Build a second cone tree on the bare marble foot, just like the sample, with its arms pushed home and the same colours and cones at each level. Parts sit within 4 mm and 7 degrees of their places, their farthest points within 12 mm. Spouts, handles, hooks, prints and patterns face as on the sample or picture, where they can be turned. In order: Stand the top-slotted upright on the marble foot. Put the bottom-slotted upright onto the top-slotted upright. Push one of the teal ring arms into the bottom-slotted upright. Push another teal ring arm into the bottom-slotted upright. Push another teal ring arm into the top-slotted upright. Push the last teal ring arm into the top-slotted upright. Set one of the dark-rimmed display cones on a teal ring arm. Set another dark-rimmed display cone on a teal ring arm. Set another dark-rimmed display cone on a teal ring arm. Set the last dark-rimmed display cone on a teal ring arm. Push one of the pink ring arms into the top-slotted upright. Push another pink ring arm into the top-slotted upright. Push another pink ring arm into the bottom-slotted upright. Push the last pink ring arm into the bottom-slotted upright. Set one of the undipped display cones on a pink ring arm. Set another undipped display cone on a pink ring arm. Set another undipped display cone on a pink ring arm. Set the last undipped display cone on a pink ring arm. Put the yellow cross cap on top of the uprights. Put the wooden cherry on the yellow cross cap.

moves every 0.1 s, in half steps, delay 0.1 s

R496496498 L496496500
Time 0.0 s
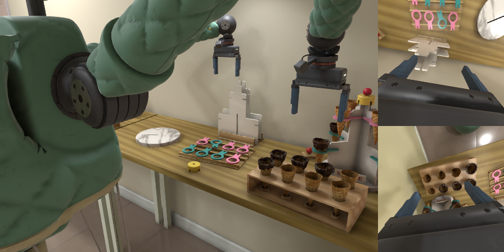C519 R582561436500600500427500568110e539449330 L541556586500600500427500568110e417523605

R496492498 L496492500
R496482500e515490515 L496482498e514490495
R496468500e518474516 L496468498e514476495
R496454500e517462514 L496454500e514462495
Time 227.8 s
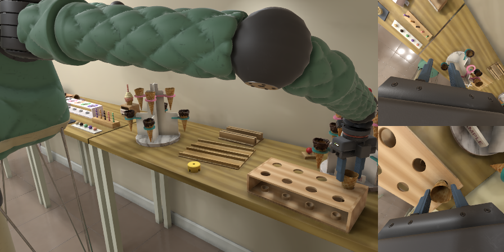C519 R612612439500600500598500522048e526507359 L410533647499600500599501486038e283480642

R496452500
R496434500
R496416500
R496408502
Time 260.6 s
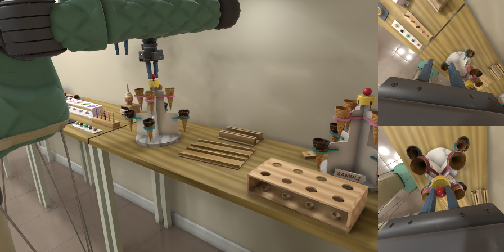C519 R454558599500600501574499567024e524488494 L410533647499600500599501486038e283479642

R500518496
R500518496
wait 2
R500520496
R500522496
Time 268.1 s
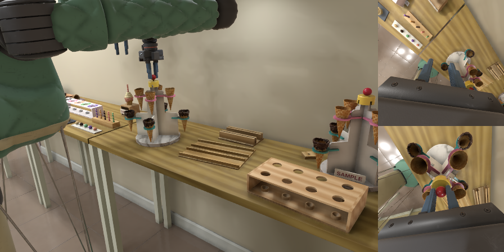C519 R454558599501600495575503567024e523488497 L410533647499600500599501486038e283480642

R500498496506500499500
R500498496504500500500
R500500498
R500504498
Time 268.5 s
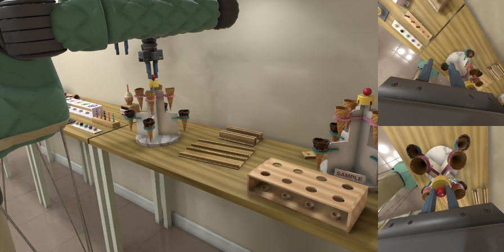C519 R454558599502600498574500567024e523488495 L410533648499600500599501486038e283480642

R500506496
R500510496
R500512496
R500514496
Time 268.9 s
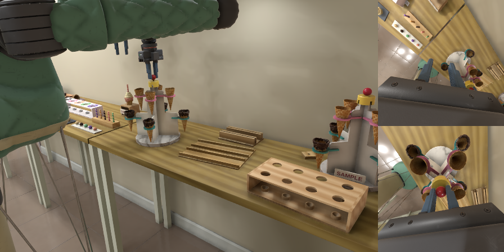C519 R454558599502600498575500567024e523488495 L410533647499600500599501486038e283480642

hold
hold
R500506496
R500500496500500500512
R500498496
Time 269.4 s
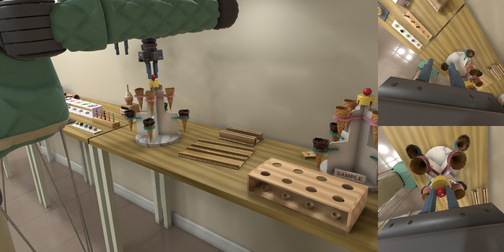C519 R454558599502600498574500567024e523488495 L410533648499600500599501486038e283480642

hold
hold
hold
hold
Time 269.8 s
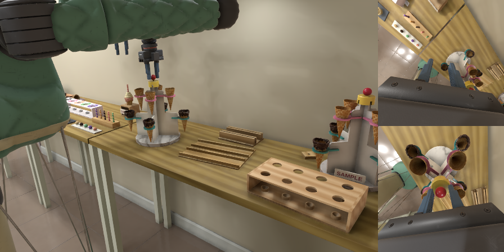C519 R454559599502600498575500567036e523488495 L410533648499600500599501486038e283480642

R500496496
R500492498
R500484498
R500476496502500502500e496492504
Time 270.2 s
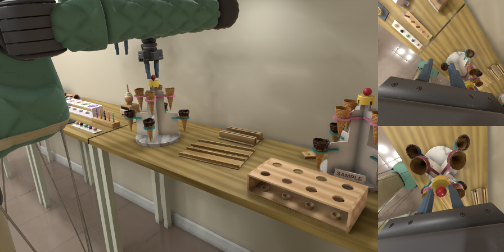C519 R454558599502600498574500567036e523488495 L410533647499600500599501486038e283480642

R500470496502500504500
R502472496
R502478496502500502500
hold
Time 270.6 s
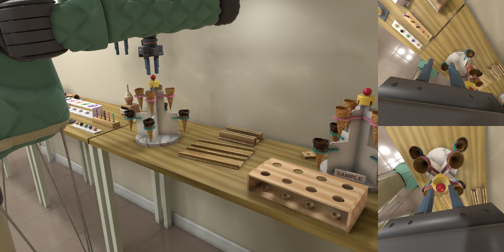C519 R454553599500600499574500567036e524485494 L410533647499600500599501486038e283480642

hold
R500498496500500500464
hold
hold
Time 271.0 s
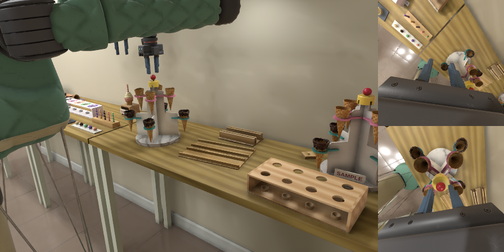C519 R454552599500600500574500567033e524485493 L410533648499600500599501486038e283480642

hold
hold
hold
hold
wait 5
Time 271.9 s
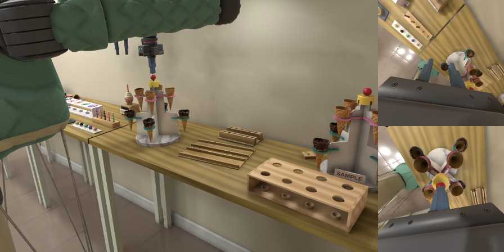C519 R454552599500600500574500567000e524485493 L410533648499600500599501486038e283480642

R498500496
R500502496
R500506496
R500508496
R500510496
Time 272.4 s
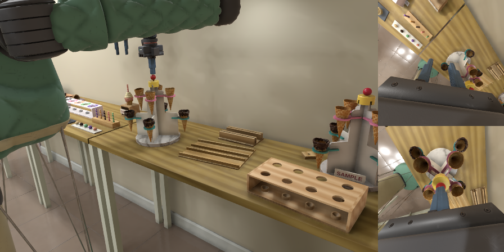C519 R454554599500600500574500567000e524485493 L410533648499600500599501486038e283480642

R500512496
R500516498
R500522498
R500528496
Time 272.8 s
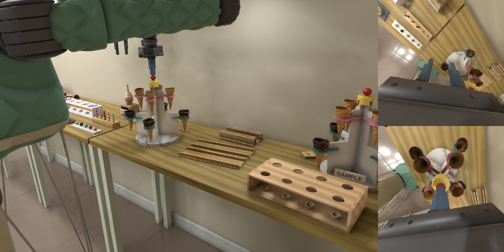C519 R454554599500600501574500567000e524486494 L409533647499600500599501486038e283480642

R502532496
R504534496
R504530496
R502530496
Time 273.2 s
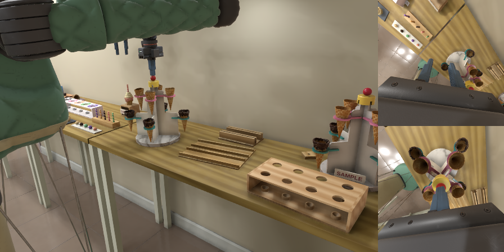C519 R454555599500600501574500567000e524487494 L409533647499600500599501486038e284480643

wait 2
R502520496
R502510496
R502500496
R502490496500500500540
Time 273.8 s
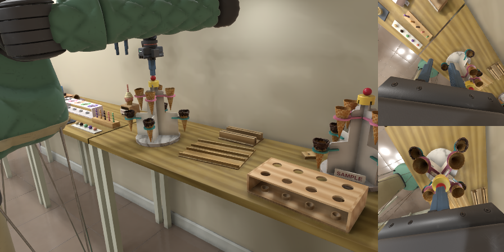C519 R454555599500600500574500567000e524487494 L410533648499600500599501485038e284480643

R499488494500500498540
R497490492500500498540
R495494492500500500532
hold
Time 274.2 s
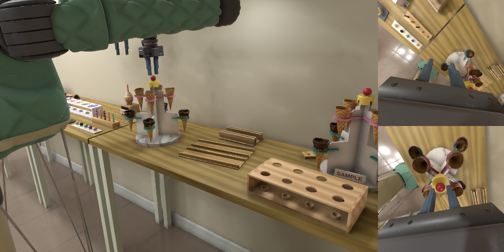C519 R454554599500600500574500567038e524486494 L410533648499600500599501486038e283480642

hold
R502496498
R502488498
R502478496
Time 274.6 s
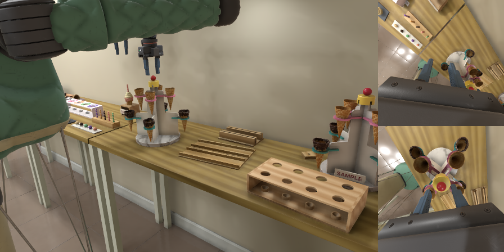C519 R454553599500600500575500567049e524486494 L410533647499600500599501486038e283480642

R509464487
R522458476
R546464457
R571478439
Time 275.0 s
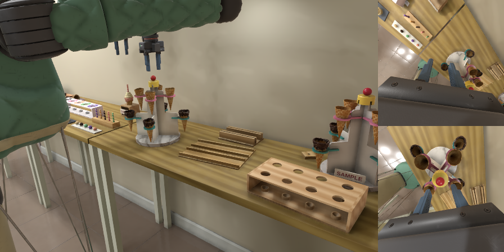C519 R456548597500600500575500567049e526483491 L410533648499600500599501485038e283480642

R589494421e540502414
R600506414
R600510412
R593512417500500500500
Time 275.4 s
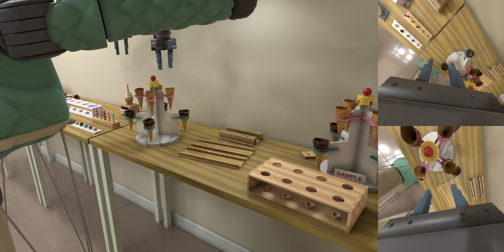C519 R474546583500600500575500567049e534482471 L410533647499600500599501485038e283480642

R574508433
R555504449
R533500471e506504475
R515500485e501500494
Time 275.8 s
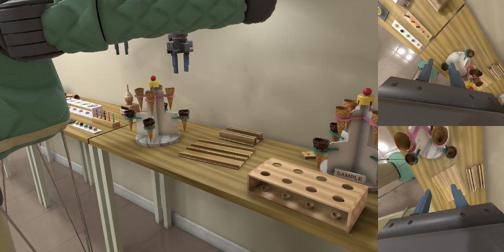C519 R490548568500600500574500567049e540485452 L410533647499600500599501486038e283480642

R505498493
hold
hold
hold
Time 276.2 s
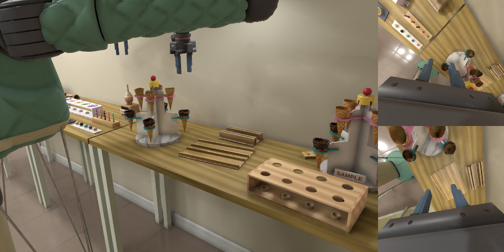C519 R492548567500600500574500567049e540484449 L410533648499600500599501486038e283480642

hold
R500498496
hold
hold
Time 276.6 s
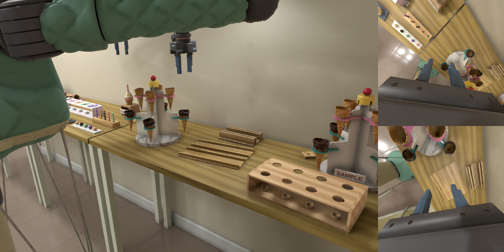C519 R493548567500600500575500567049e540484449 L410533647499600500599501485038e283480642

hold
hold
hold
hold
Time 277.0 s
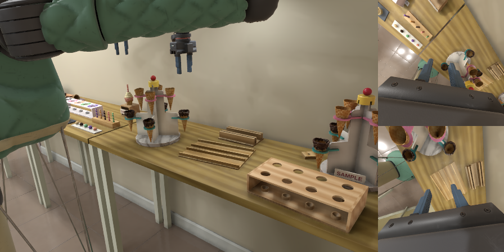C519 R493548567500600500574500567049e540484449 L410533648499600500599501486038e283480642

hold
hold
hold
hold
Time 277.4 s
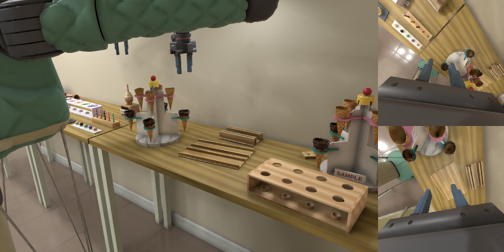C519 R493548567500600500574500567049e540484449 L410533648499600500599501486038e283480642

done
